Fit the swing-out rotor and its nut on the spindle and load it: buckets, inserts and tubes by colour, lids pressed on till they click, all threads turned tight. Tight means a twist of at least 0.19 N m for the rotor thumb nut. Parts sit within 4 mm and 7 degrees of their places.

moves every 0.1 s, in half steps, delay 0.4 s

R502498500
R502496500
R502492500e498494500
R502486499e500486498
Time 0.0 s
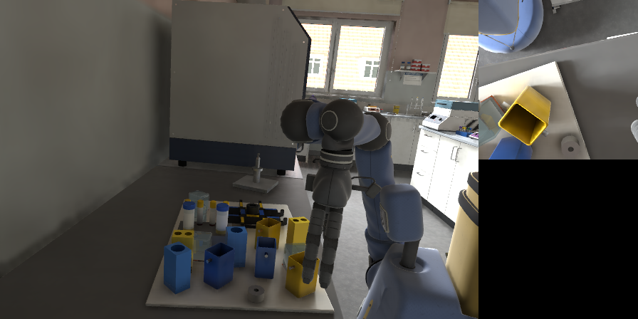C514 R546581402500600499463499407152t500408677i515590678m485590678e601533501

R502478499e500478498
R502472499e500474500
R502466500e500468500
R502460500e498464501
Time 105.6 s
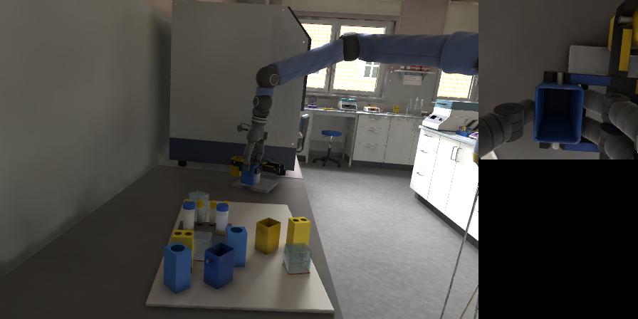C514 R518588587489599505542500591040t500468676i515531678m485531677e618459624

hold
hold
Rt500512497i500490497m500490497
Rt500505499i500496499m500495499
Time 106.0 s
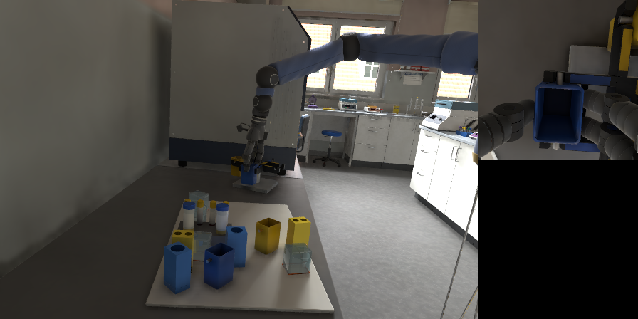C514 R518588587489599505542500591040t500468676i515531678m485531677e618459624

Rt500499500i500501500m500501500
Rt500499499i500502500m500502500
Rt500498499i500503500m500503500
Rt500498500i500503500m500504501
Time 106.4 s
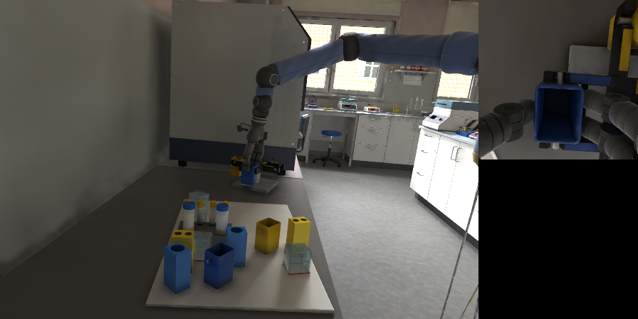C514 R518588587489599505542500591041t500467676i515531678m485531677e618459624

hold
Rm500504501
R505488497m500504501
R505470497t500501500m500505501
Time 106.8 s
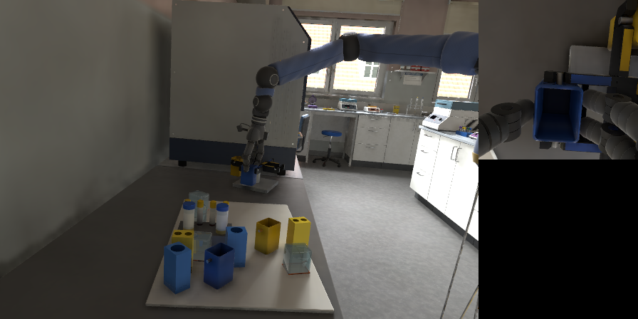C514 R518588587489599505542500591045t500465676i515533678m485532677e618459624

R502458490500504500500t500501500i500501500m500502501
R504456474500510500500t500499500
R505462452499518498500
R506468433499528498500
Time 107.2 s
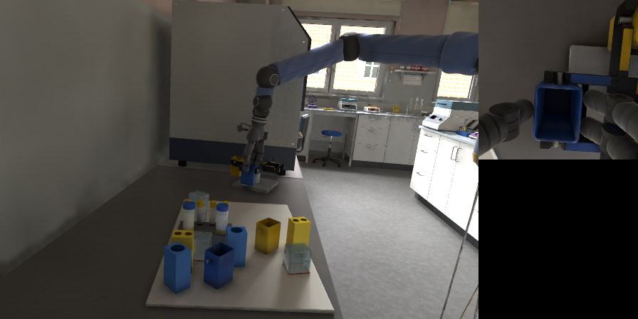C514 R518588587489599505542500591049t500463676i515535678m485534677e618459624

R508476414499536498500t500496500i500504500m500503500e457490465
R509478395499544498500
R509482385499550496500
R511488379497552495500
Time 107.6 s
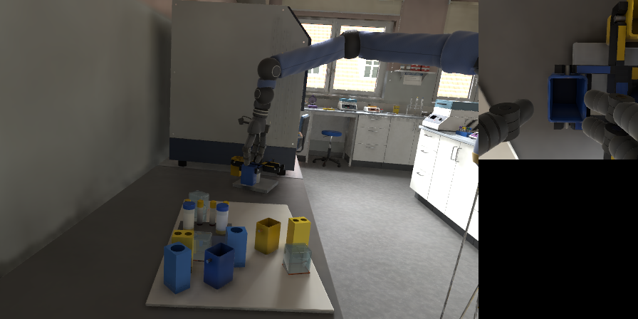C514 R518579580490599505551501586050t500463676i515536678m485536678e616455622

R510488375497554497500e437496438
R511490375496554499500e439472430
R511492377496554499500e439482428
R511494377497554497500e443488429
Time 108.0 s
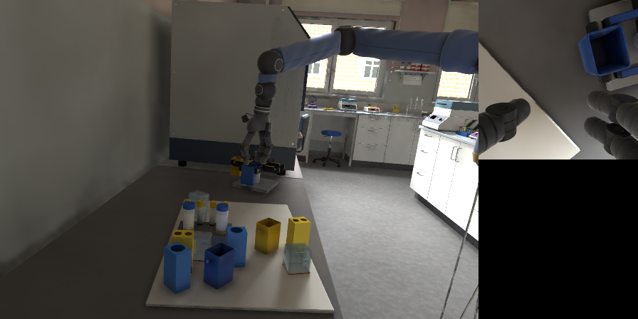C514 R520575558494600507577500564057t500460676i515539678m485539678e604454612

R511498377496554499500e444482423
R511498379496552499500e449496428
R511498377494554499500e452514433
R511502375494554499500e454508427
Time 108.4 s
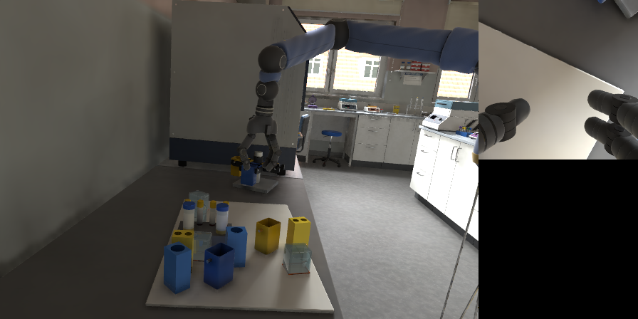C514 R522574531498600507596500529057t500460676i515539678m485539678e591449596

R509502377496554501500e456494419
R511504377496554501500e459504422
R512508380496552501500e460522425
R511514387496548501500
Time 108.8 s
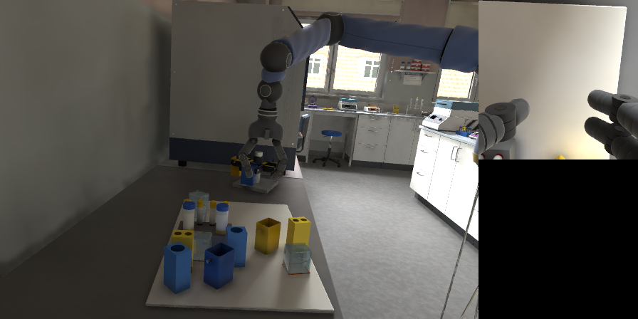C514 R523574508500600505600500494057t500459676i515539678m485539678e583449584

R510518399498544501500
R508522416498538501500
R507526438498528501500
R505528460498516501500
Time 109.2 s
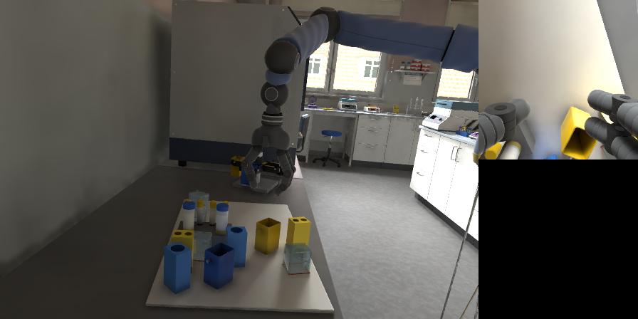C514 R525576482501600502590500456057t500459676i515539678m485539678e574449567

R503520480498508501500
R504508493
hold
hold
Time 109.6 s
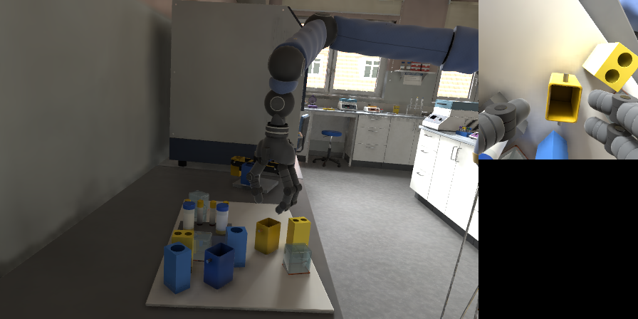C514 R526581464501600501574500432057t500459676i515539678m485539678e568457554

R501498496
R499510496
R499530498e496514491
R498544500501500502500e496524493
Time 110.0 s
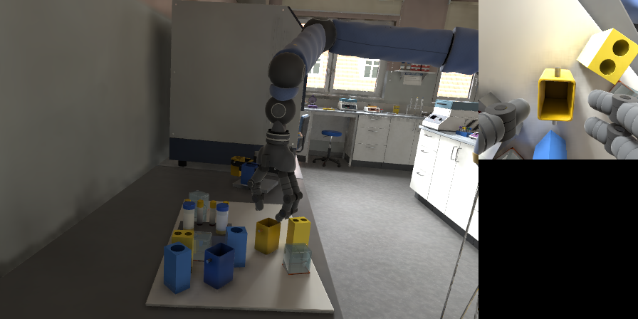C514 R526584461500600500571500430057t500459676i515539678m485539678e567459553

R500546500e496532493
R502536499t500508500i500492500m500491500
R502516499t500511500i500488500m500488500
R502502499t500511500i500488500m500488500
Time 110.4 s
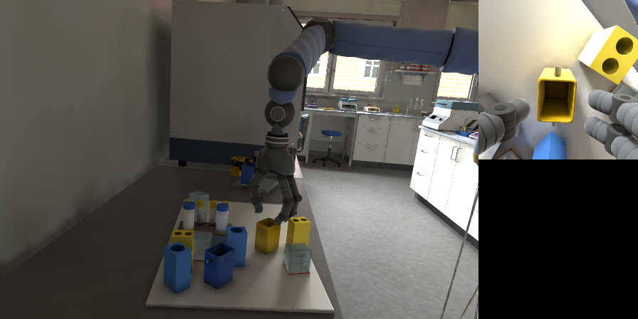C514 R526588461500600500571500430057t500459676i515539678m485539678e567460552

Rt500501500i500499500m500499500
R502500499t500506498i500497498m500496498
Rt500512496i500493497m500492497
Rt500514496i500491497m500490497
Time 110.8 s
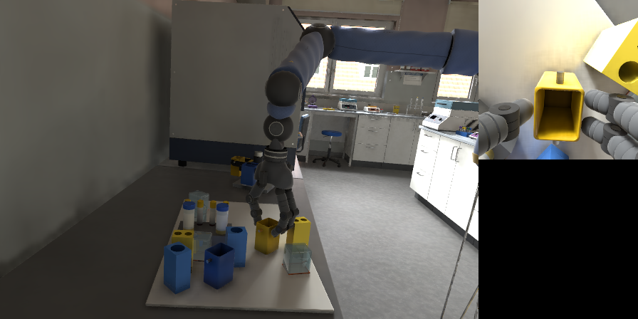C514 R526596461499600500571501430045t500466676i515533678m485533678e566465551

Rt500514496i500489497m500488497
Ri500489498
R502486499
R502464499
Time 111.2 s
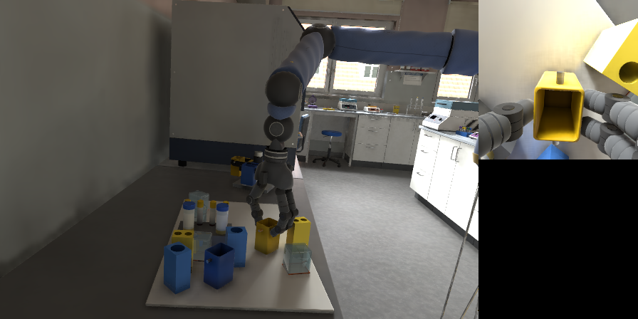C514 R526596461499600500571501430042t500467676i515532678m485531678e566465551

R502442499
R504428501500502500500
R506430510500506500500e508462516
R506436520500514500500e511458521
R509446533500520498500e515444522
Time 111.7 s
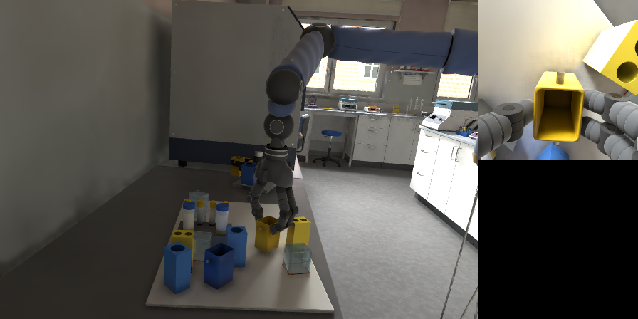C514 R526593461499600500571501430041t500468676i515531678m485531678e567464552

R510454546500526498500e520452536
R511458556500534500500e524474553
R514462569500542500500e529490567
R516466580500548498500e534490572
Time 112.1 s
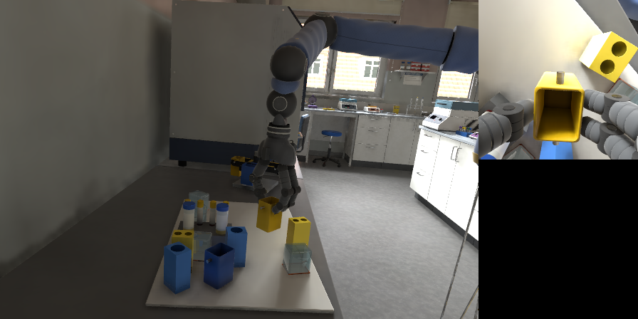C514 R526579464499600500567501426041t500468676i515531678m485531678e569455556

R517472591500554498500e540470571
R519476599500560500500e547470577
R521478608500564500500e555490589
R524482615500568498500e559512596
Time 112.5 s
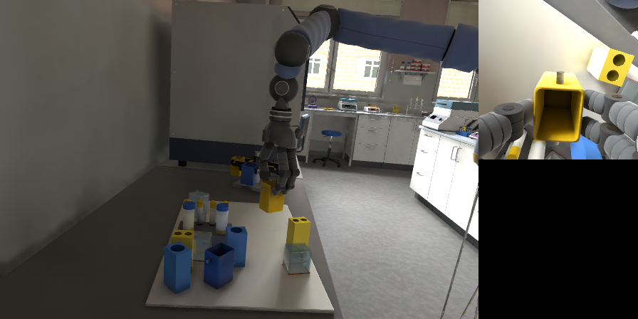C514 R529570478499600500543500410041t500468676i515531678m485531678e576446571

R523486619500570498500e563516595
R522490621500572498500e568514593
R523494619500570500500e570514585
R521492618500570500500e572492575
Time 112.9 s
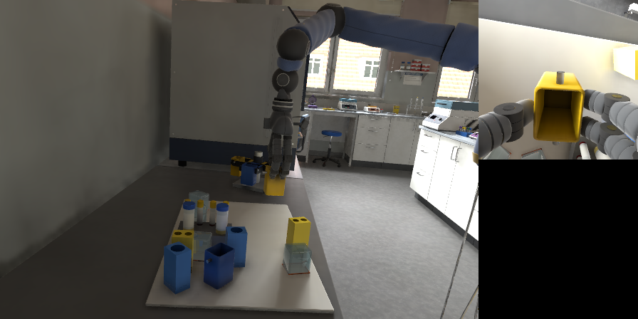C514 R533565501499600500499500400041t500468676i515531678m485531678e588443590

R521494618500570498500e572492569
R523494617500570498500e574508569
R523498619502572500500e576526570
R521496620502572500500e575526563
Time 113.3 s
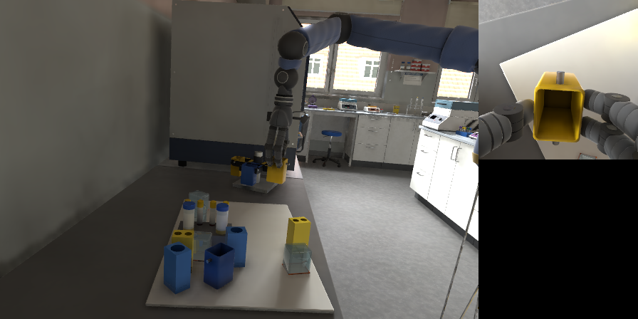C514 R537564527499600499448499415041t500468676i515531678m485531678e604444609

R523496619500570498500e576526559
R523496619500570500500e576524553
R521496618502570500500
R521496616502570500500
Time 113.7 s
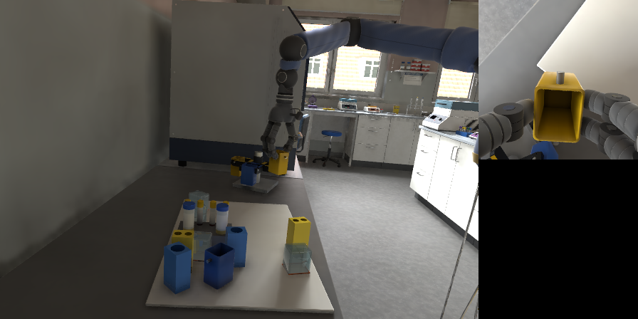C514 R541564550499600499415499447041t500468676i515531678m485531678e617445621

R521498610500566500500
R519506593500556500500e549522526
R513510565502540499500
R507506532502522499500
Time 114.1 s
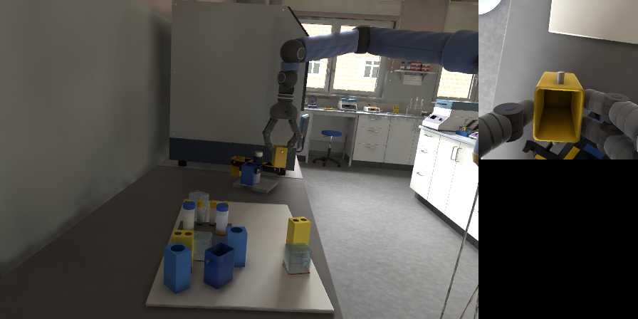C514 R546564580499600499400499505041t500468676i515531678m485531678e638452635

R504502509
hold
hold
R502494499
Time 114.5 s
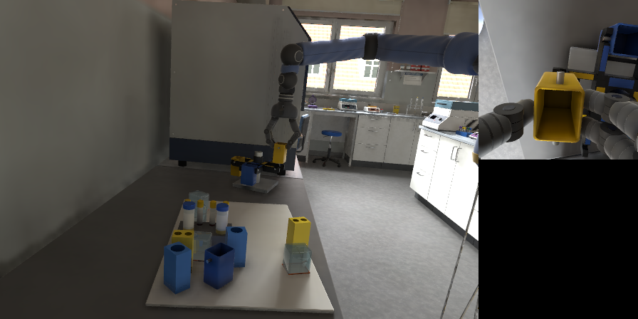C514 R549566597500600499408500539041t500468676i515531678m485531678e645455639

hold
R500494498
hold
hold
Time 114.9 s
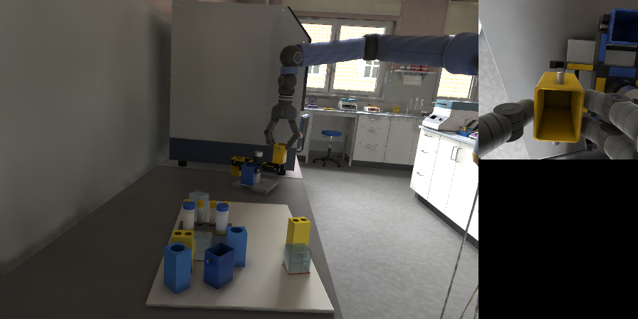C514 R550567599500600500409500542041t500468676i515531678m485531678e646456640

hold
R500514498
R500536498500502500500
R501554496
